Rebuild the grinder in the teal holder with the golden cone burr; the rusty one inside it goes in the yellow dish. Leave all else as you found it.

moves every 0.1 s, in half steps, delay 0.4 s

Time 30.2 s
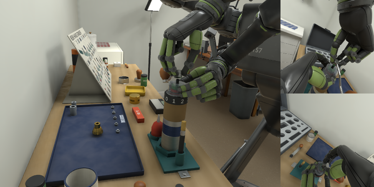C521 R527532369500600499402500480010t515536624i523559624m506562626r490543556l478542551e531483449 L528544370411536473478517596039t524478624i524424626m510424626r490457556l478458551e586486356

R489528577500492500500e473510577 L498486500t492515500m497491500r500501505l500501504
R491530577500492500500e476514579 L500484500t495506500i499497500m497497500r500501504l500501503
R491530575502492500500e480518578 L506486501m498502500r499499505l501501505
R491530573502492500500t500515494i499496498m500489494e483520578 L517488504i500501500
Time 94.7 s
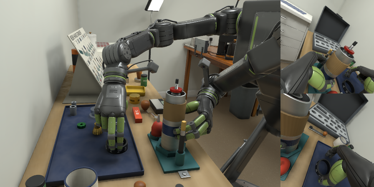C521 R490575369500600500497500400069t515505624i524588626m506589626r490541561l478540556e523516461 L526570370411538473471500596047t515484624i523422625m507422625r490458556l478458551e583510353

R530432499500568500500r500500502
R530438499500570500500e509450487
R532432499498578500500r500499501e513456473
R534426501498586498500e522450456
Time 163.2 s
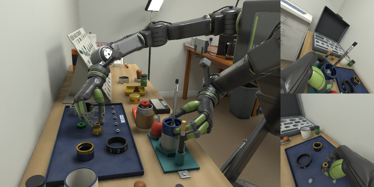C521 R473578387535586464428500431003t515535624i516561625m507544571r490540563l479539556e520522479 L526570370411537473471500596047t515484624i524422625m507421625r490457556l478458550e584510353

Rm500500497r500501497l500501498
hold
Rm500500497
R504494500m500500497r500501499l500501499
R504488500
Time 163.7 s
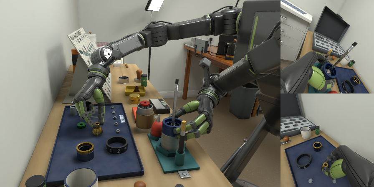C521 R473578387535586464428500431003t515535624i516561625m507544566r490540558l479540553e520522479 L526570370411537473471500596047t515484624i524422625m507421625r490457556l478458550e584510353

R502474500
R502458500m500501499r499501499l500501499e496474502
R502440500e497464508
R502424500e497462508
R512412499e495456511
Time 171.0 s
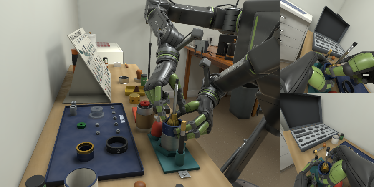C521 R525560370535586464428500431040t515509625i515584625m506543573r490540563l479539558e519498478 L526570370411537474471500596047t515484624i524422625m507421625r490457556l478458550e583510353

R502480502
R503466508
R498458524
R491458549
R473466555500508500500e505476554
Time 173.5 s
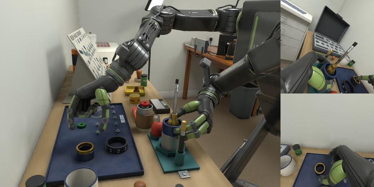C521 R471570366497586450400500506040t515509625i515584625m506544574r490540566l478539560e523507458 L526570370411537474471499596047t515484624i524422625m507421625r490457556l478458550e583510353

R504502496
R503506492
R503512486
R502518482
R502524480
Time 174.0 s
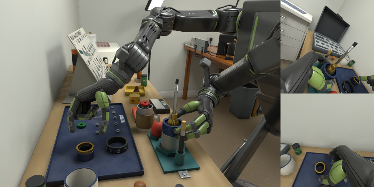C521 R471571365497586450400500506040t515509625i515584625m506544574r490540566l478539560e523508457 L526570370411537474471499596047t515484624i524422625m507421625r490457556l478458550e584510353

R502528484
R503528490
R502522496
R502514500
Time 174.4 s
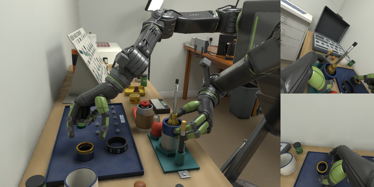C521 R471575362497586450400500506040t515509625i515584625m506544574r490540566l478539560e525512453 L526570370411537474471499596047t515484624i524422625m507421625r490457556l478458550e584510353

R502508502
hold
R502500502 Lt502469493m499516496
hold
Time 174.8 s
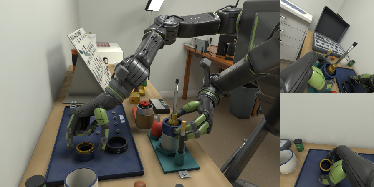C521 R471581360497586450400500506040t515509625i515584625m506544574r490540566l478539560e526515450 L526570370411537474471499596047t515484624i524422625m507421625r490457556l478458550e583510353

hold
hold
L502498500
Rt500511500i499488500
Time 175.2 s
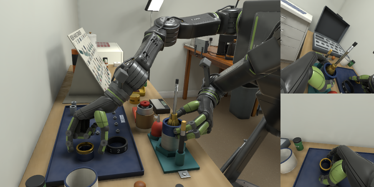C521 R471582360497586450400500506040t515509625i515584625m506544574r490540566l478539560e527516450 L526570370411537474471500596047t515484624i524422625m507422625r490457556l478458550e584510353

hold
Rt500510500i500489500
Rt500498500i500498500
Rt500500499i501495499m500500499r500500499l501500499
Rt500505499i501491498m500500497r500500497l501500497
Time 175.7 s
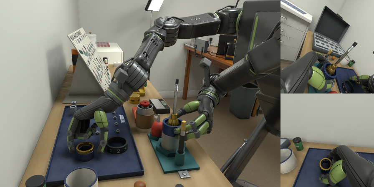C521 R471582360497586450400500506028t515517625i515575626m506543574r490540566l478539560e527516450 L527570370411537474471500596047t515484624i524422625m506422625r490457556l478458550e584510353

Rt501509499i501489498m500500497
Ri501491498m500500497r500500497l501500497
R504494500t501512498i501489498m500500497r500500497l501501497
R504486500m500500497
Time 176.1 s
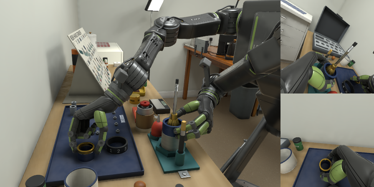C521 R471582360497586450400500506025t515518624i515571625m506543573r490540564l479539558e527516450 L527570370411537474471500596047t515484624i524422625m506422625r490457556l478458550e584510353

R502472500i501489498m500500497r500501497l500500498
R502458502m500500497l500500498e497472506
R502440504
R500420502m500500497r500501498l500501498
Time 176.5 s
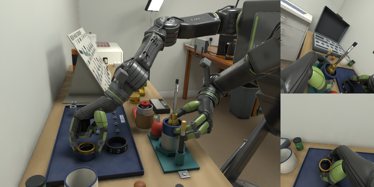C521 R471581360497586450400500506023t515519624i515571625m506543569r490540561l479540555e526516450 L526570370411537474471500596047t515484624i524422625m506422625r490457556l478458550e584510353

R506408501500498500500
R515398505500494500500e492444521
R533400509500486500500m500501499r500501499l500501499e491438535
R557410512500476500500
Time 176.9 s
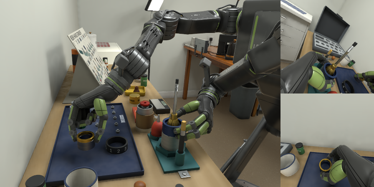C521 R471569360497586450400500506023t515519624i515571625m506544565r490541558l479540553e525508452 L526569370411537474471500596047t515484624i524422625m506422625r490457556l478458550e583510353

R576422515500468500500
R582428516500464500500m500501499r499501499l500501500
R584430516502462500500
R584430516502462500500e500462546 Lt501469492
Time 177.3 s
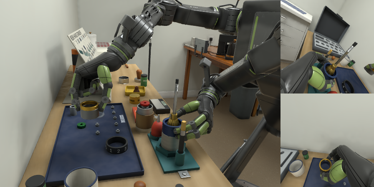C521 R478549362502586449400500496024t515519624i515571625m506544563r490542557l478541551e523496461 L527570370411537474471500596047t515484624i524422625m506422625r490457556l478458550e584510353

R584432516500462500500e502466542
R586438516500462498500e502476538
R586454516500462498500e501486532
R586474514500462500500
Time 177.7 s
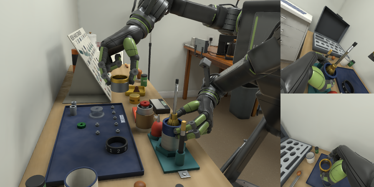C521 R496534365515587452405499469024t515519624i515571625m506545563r490543556l478542551e522487472 L526569370411537474471500596047t515484624i524422625m506422625r490457556l478458550e584510353

R582502512500464500500
R573532511500468500500
R551564507500476500500
R524590504e490542499
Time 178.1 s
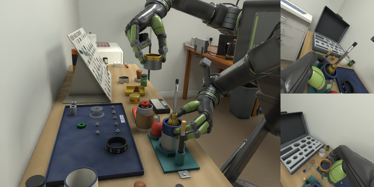C521 R514524369527586458417499444024t515519624i515571625m506545563r490543556l478542551e522483480 L526569370411537474471500596047t515484624i524422625m506422625r490457556l478458550e584510353

R508598499e491544493
R502590498e493546489
R502576500e495542488
R502560500
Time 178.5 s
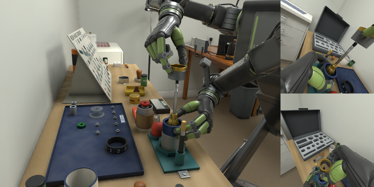C521 R525537371534587463428499431024t515519624i515571625m506545563r490543556l478542551e520490482 L526569370411537474471500596047t515484624i524422625m506422625r490457556l478458550e584510353

R502540500500500500500
R502524500
R502510500
hold
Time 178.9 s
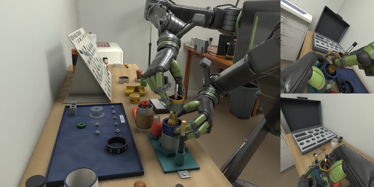C521 R525554371534586463428499431024t515519624i515571625m506545563r490543556l478542551e519499481 L526569370411537474471500596047t515484624i524422625m506422625r490457556l478458550e584510353

hold
hold
R502496498
R499498494
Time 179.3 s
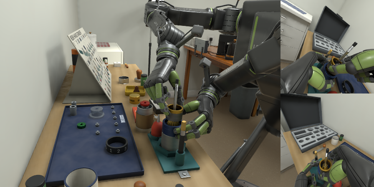C521 R525558371534586463428499431024t515519624i515571625m506545563r490543556l478542551e519501480 L526569370411537474471500596047t515484624i524422625m506422625r490457556l478458550e584510353

R497500492
R499502494
R502504498
R502506500t500511498
R502508500
R502508500
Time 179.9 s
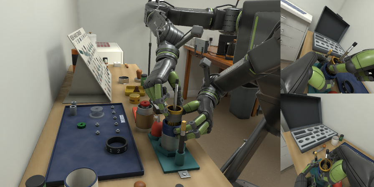C521 R525559369534586463428500431024t515519624i515571625m506545563r490543556l478542551e519502479 L526569370411537474471500596047t515484624i524422625m506422625r490457556l478458550e584510353

R502506500
R502506500
R502496500
hold
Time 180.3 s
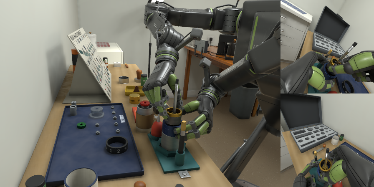C521 R524561369534586463428499431024t514519624i515571625m506545563r490543556l478542551e519503479 L526569370411537474471500596047t515484624i524422625m506422625r490457556l478458550e584510353

hold
hold
hold
hold
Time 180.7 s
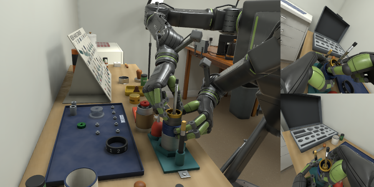C521 R524561369534586463428499431024t514519624i515570625m506545563r490543556l478542551e519503479 L526569370411537474471500596047t515484624i524422625m506422625r490457556l478458550e584510353

R504494500
R504492500
hold
hold
hold
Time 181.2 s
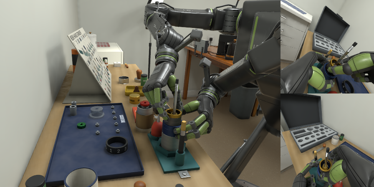C521 R525560369534586463428500431024t514519624i515570625m506545563r490543556l478542551e519503479 L526569370411537474471500596047t515484624i524422625m506422625r490457556l478458550e584510353

hold
R504498502
R504500502
R504504500
R502506500
R502508500
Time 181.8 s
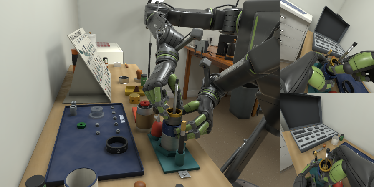C521 R525560369534586463428499431024t514519624i515570625m506545563r490543556l478542551e519503479 L526569370411537474471500596047t515484624i524422625m506422625r490457556l478458550e584510353

R502496500
hold
Rt502512498
hold
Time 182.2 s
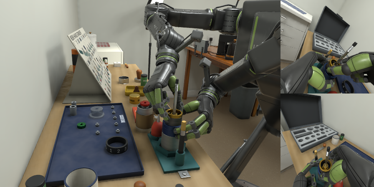C521 R525561369534586463428499431024t514518624i515570625m506545563r490543556l478542551e519504479 L526569370411537474471500596047t515484624i524422625m506421625r490457556l478458550e584510353

hold
hold
R502494500
R502492498
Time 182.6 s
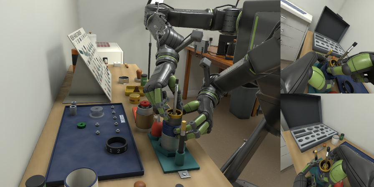C521 R525561369534586463428500431024t514518624i515570625m506545563r490543556l478542551e519504479 L526569370411537474471500596047t515484624i524422625m506422625r490457556l478458550e584510353

hold
hold
hold
hold
